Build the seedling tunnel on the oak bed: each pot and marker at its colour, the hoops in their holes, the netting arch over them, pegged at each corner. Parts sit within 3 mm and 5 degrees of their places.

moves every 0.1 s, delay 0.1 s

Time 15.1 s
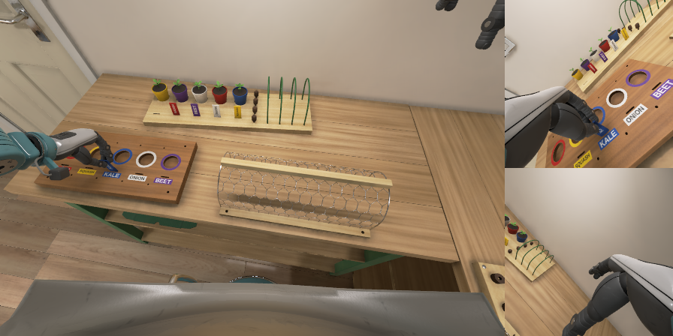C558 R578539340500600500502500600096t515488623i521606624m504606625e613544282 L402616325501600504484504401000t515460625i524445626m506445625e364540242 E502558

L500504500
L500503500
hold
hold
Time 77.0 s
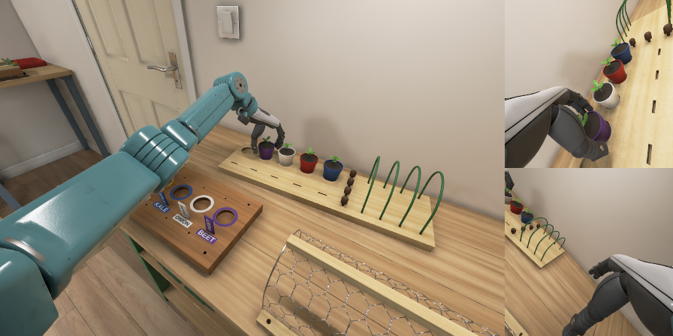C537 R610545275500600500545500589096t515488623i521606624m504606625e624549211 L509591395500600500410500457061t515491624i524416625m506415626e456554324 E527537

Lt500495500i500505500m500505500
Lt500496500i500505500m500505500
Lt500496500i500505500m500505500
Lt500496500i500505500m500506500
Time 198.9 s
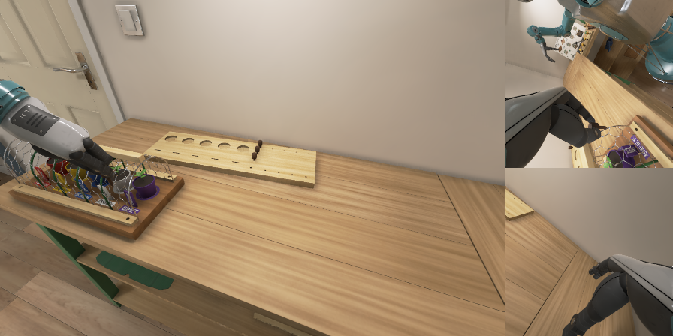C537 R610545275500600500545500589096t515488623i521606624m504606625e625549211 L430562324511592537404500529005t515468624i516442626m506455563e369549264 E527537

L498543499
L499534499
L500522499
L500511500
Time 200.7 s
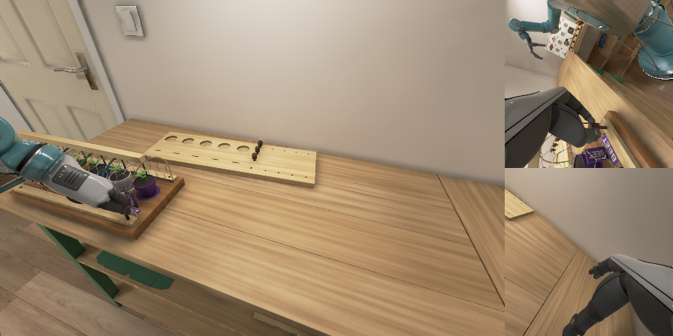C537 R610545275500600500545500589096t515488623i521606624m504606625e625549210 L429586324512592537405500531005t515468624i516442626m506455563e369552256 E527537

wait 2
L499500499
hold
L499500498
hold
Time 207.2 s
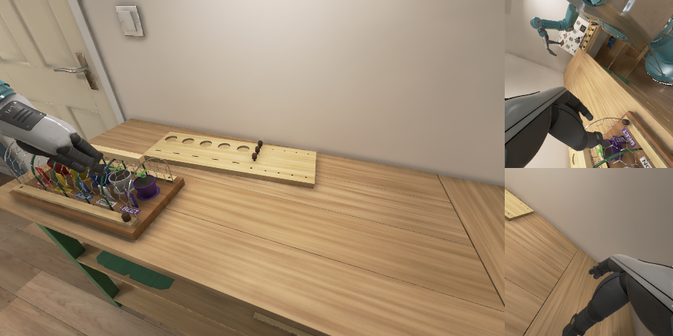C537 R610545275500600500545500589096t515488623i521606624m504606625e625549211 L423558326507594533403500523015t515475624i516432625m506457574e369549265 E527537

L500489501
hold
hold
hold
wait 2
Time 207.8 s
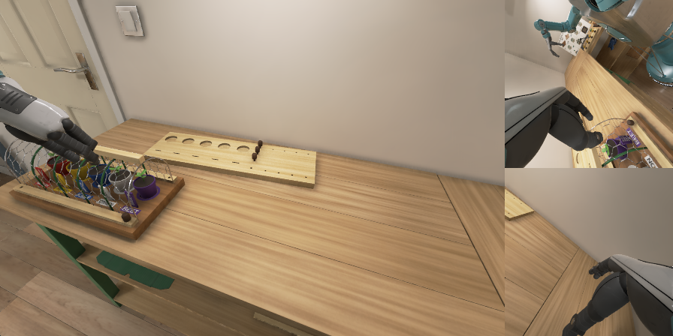C537 R610545275500600500545500589096t515488623i521606624m504606625e625549210 L423554326507594533403500522015t515475624i515432625m506457574e370547268 E527537

Ri499500500m500493500
Ri497500500m500467494
Ri495500500m501444473
Ri495500500m502447456
Rm502469459
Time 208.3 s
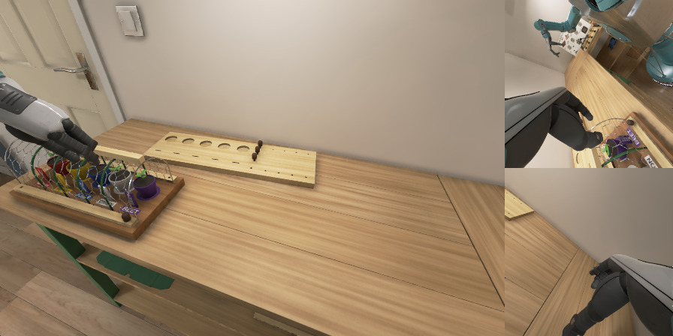C537 R610545275500600500545500589081t515488623i518605624m504562611e625549210 L423554326507594533403500522015t515475624i515432625m506457574e370547268 E527537

hold
Rm500497491
Rm500500494
hold
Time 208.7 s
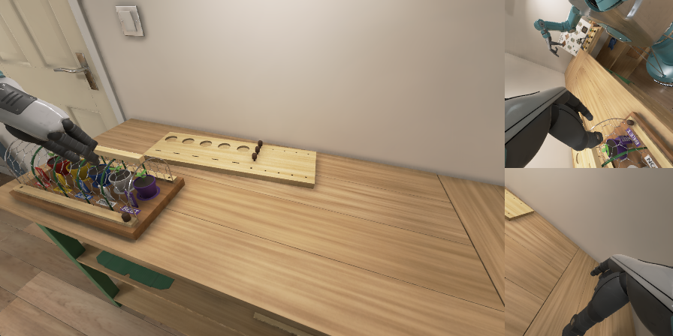C537 R610545275500600500545500589071t515488623i515605624m506543578e625549210 L423554326507594533403500522015t515475624i515432625m506457574e370547268 E527537

hold
hold
Rt500504501i500490501 L505499502499497500500
R500499500t500510502i500485502e501497498 L510497505497494500500
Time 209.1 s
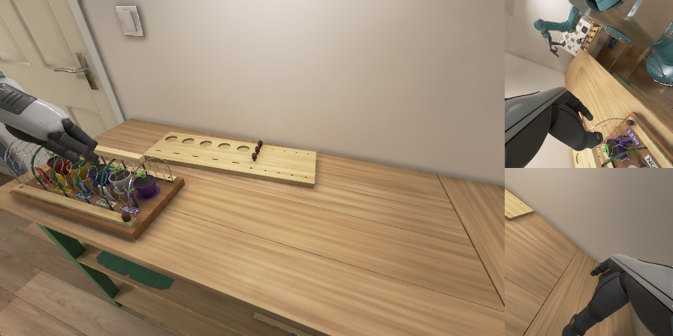C537 R610545275500600500545500589072t515488623i515605624m506544574e625549210 L424554326507594533402500522015t515475624i515432625m506457574e370547268 E527537

Rt500511501i500484501e501496497 L515495509495491499500
Rt500513500i500487500 L519494512493487499500
Rt500510500i500488500 L521493514492485499500
Rt500511500i500488500 L523493514492485499500
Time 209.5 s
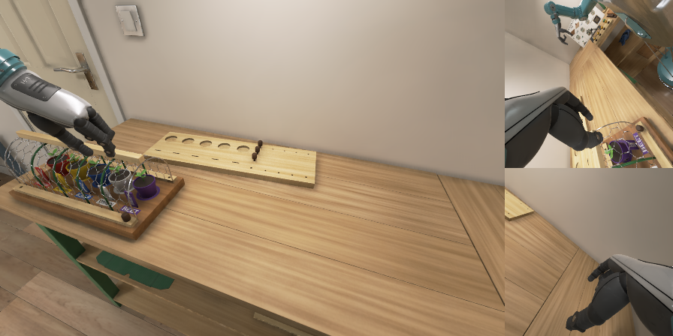C537 R610545275500600500545500589048t515501624i515586625m506544574e625548210 L430552330503597526400502506015t515475624i515432625m506457574e371545273 E527537

Rt500512500i500488500 L523492514492485499500
Rt500511500i500488500 L523492514492485499500
Rt500510500i500495500 L522493514492485499500
Rt500509500i500495500 L522493514492486499500
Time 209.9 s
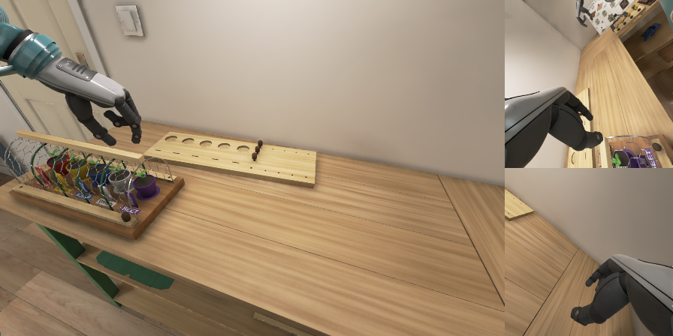C537 R610545275500600500545500589029t515514625i515572625m506544574e625548210 L440548335500599514401502484015t515475624i515432625m506457574e375541283 E527537

Rt500509500i500497500 L521493514492486499500
Rt500501499i500495499 L520494513493487499500
Rt501513497i502483496m500500498 L515495509495490500500
Rt500503500i500499500m500500501 L509497506496493500500
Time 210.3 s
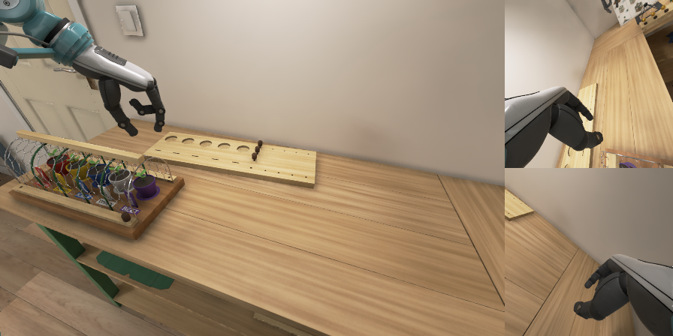C537 R610545275500600500545500589019t515522624i516568625m506544574e625548210 L448546340500600503406501465015t515475624i515432625m506457574e381537293 E527537

Rt500509499i500494499m500500499 L504498503
Rt501519495i502486495m500500498
Rt500498501i499505501m500500501
Rt499494502
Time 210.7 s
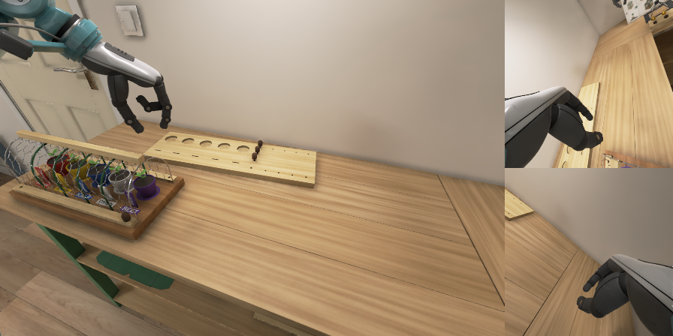C537 R610545275500600500545500589000t516537622i517554622m506544572e625548210 L450545342500600500408500461015t515475624i515432625m506457574e383536296 E527537

Rt499488503m500500502
R501500500499499499500
R502500499497496498500e501496498
R503499497495492497500e502491494
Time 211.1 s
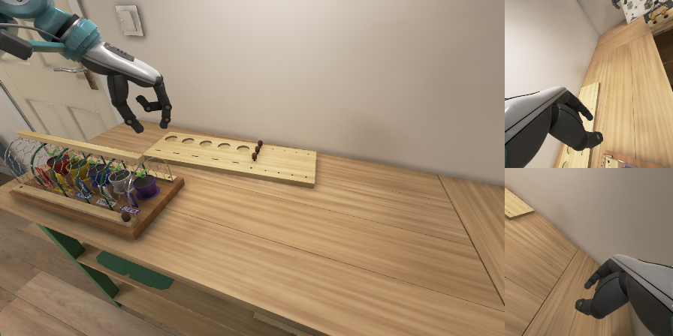C537 R610545275501600499544501590014t515526624i515567625m506544574e625548210 L450545341500600500408500461015t515475624i515432625m506457574e383536295 E527537

R506499494493488495500e502486490
R510498492490485494500e502483487
R514498489489483494500e502481483
R517498486489481495500e501479481
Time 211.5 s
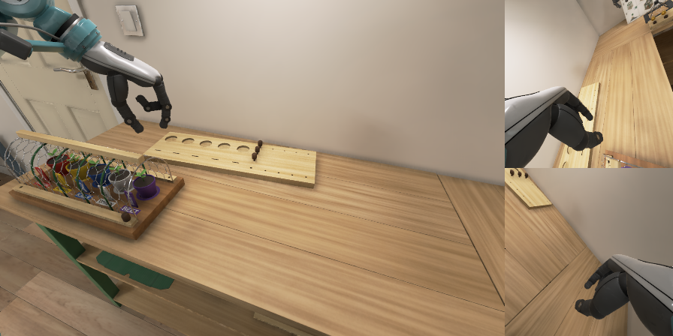C537 R614544272510599488527509596015t515526624i515567625m506544574e626543206 L450545341500600500408500461015t515475624i515432625m506457574e383536296 E527537

R520498483489479497500e500479478
R524497480491478498500e499479475
R526497477493478500500e499483470
R528499476497479502500e497488470 Le500501502
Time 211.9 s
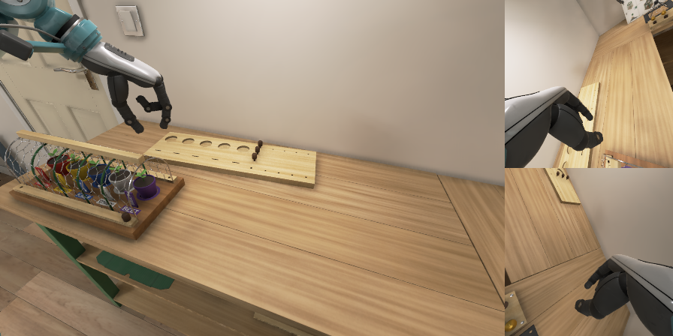C537 R625543262520595478493524597015t515526624i515567625m506544574e626532193 L450545341500600500408500461015t515475624i515432625m506457574e383536295 E527537

R528499476501480504500e496493470 Le500501501
R527501476504481505500e495497472
R525502478507483504500e495501474
R523503481509485504500e495503477
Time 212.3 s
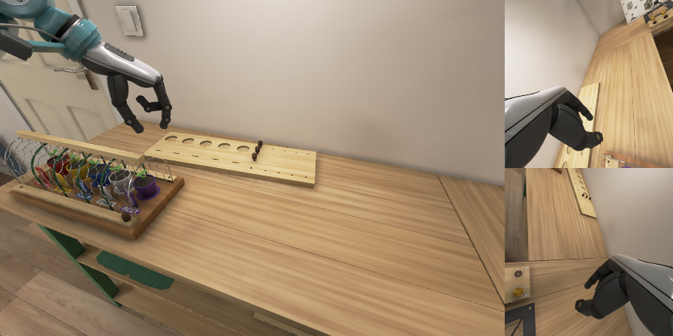C537 R635543254519597486468520593015t515526624i515567625m506544574e624531184 L450545342500600500408500461015t515475624i515432625m506457574e383537296 E527537

R521504484510487503500e495504481
R518504487510490502500e496505485
R514503490509493501500e497506488
R509502493507495501500e498505492
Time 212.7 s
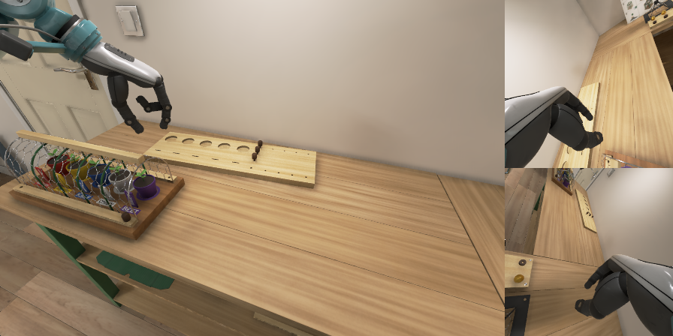C537 R643545248516599503452505588015t515526624i515567625m506544574e623532175 L450545341500600500408500461015t515475624i515432625m506457574e383537296 E527537

R505502496e499502496
R502501499501499500500
hold
hold
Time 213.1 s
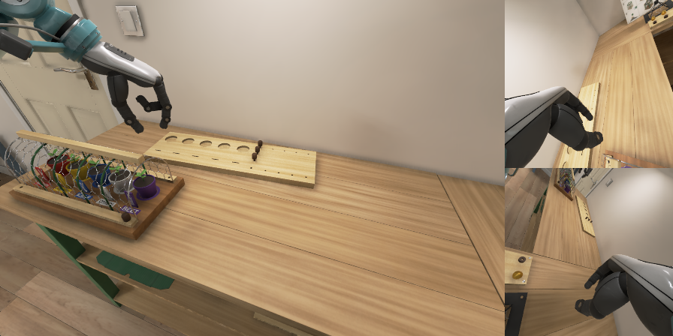C537 R645545247515598509449500586015t515526624i515567625m506544574e622534173 L450545342500600500408500461015t515475624i515432625m506457574e383537296 E527537

R500500500
B500501501
B502504506
B506510516
B509517527
B512524538
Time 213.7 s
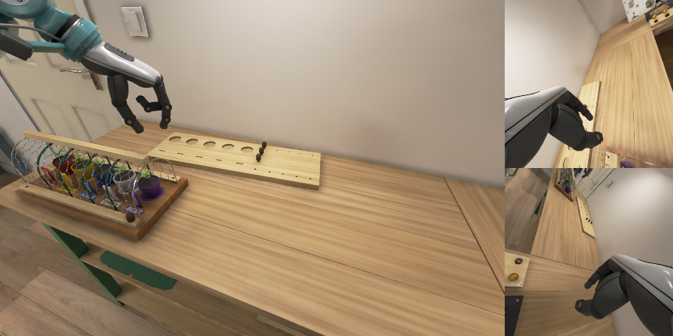C537 R645545247515598509449500586015t515526624i515567625m506544574e622534173 L450545342499600500408500461015t515475624i515432625m506457574e383537296 E527537

B515531548
B517537557
B519541564
B521544569
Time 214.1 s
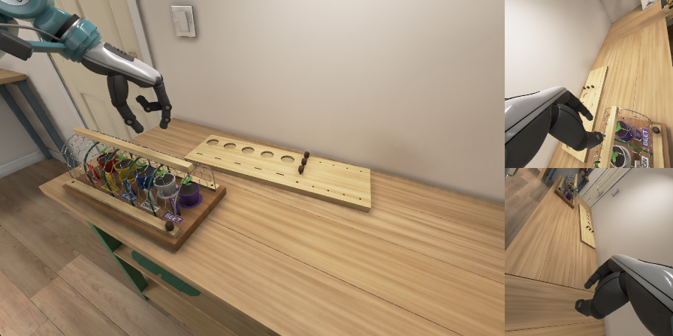C537 R645545247515599509449500586015t515526624i515567625m506544574e622534173 L450545341499600500408500461015t515475624i515432625m506457574e383537296 E527537

B522547573
B522548575
B521548575
B521548574
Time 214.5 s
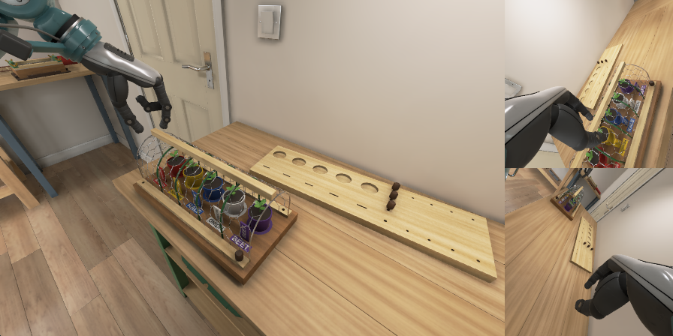C537 R645545247515599509449500586015t515526624i515567625m506544574e622533173 L450545341500600500408500461015t515475624i515432625m506457574e383537295 E527537

B521546571
B520542567
B518538560
B515533552
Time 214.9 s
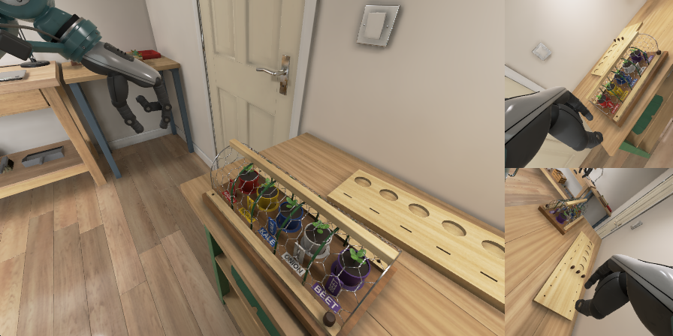C537 R645545247515599508449500586015t515526624i515567625m506544574e622533172 L450545341500600500408500461015t515475624i515432625m506457574e383537295 E527537

B513527543
B510521533
B507514522
B504507511
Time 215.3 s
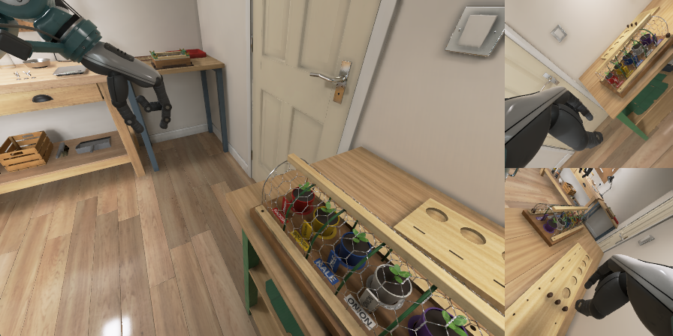C537 R645545247515598508449500586015t515526624i515567625m506544574e622533172 L450545341500600500408500461015t515475624i515432625m506457574e383537295 E527537

hold
hold
hold
hold
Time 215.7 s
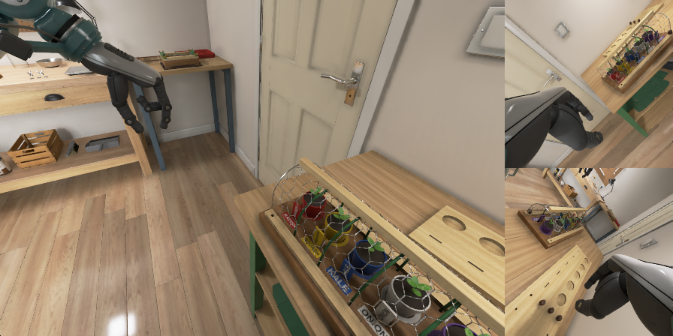C537 R645545247515598509449500586015t515526624i515567625m506544574e622534173 L450545342500600500408500461015t515475624i515432625m506457574e383537296 E527537

hold
hold
hold
E491503
E466509
